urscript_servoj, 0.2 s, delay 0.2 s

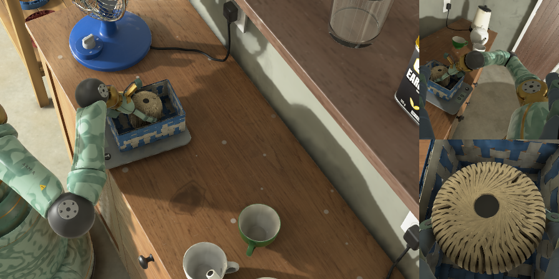R joints 60 73 -44 140 -126 80 -33, 404 -212 882, 67 5 -74, 7 -100 0, 65, tips 0 -38 97, 0 37 97. L joints 95 42 -11 131 -67 69 -48, 235 53 1193, 18 -97 -15, -94 -21 26, 83, tips 0 50 96, 0 -49 97. Torso joints 236. Camera 69 -1028 2046, 30 48 -83, 87 -50 2
servoj([1.0540, 1.2803, -0.7732, 2.4368, -2.2021, 1.3906, -0.5766]) # right
rq_move(57) # right
set_thumb([0.000, -0.038, 0.097]) # right
set_index([0.000, 0.037, 0.097]) # right
servoj([1.6556, 0.7393, -0.1848, 2.2896, -1.1628, 1.2035, -0.8292]) # left
rq_move(0) # left
set_thumb([0.000, 0.050, 0.096]) # left
set_index([0.000, -0.049, 0.097]) # left
set_torso([0.236])

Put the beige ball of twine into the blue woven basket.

servoj([1.0209, 1.2858, -0.7891, 2.4383, -2.2429, 1.3616, -0.5653]) # right
rq_move(102) # right
set_thumb([0.000, -0.010, 0.093]) # right
set_index([0.000, -0.004, 0.086]) # right
